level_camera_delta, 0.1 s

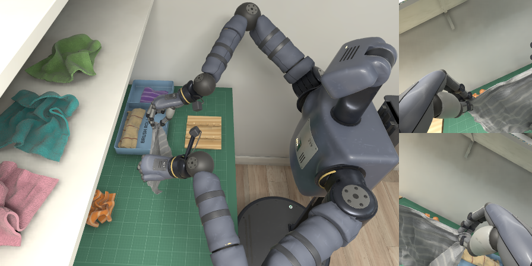R -147 749 642, -34 91 -22, -94 -34 4, 0, tips 16 43 123, 23 56 125, 6 56 124, -10 43 56, -22 42 51. L -156 758 468, -31 90 29, 94 34 -2, 0, tips 15 -41 126, 26 -49 125, 6 -50 127, -10 -43 56, -22 -42 51. Base. Camera 1840, 0 78 63, 100 0 0

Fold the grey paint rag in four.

R500503503500500500500t500506498i499496499m499497499r500500500l501499500 L500496497496501501500t502482494i496508497m499510495r500500500l501501501 B500500500
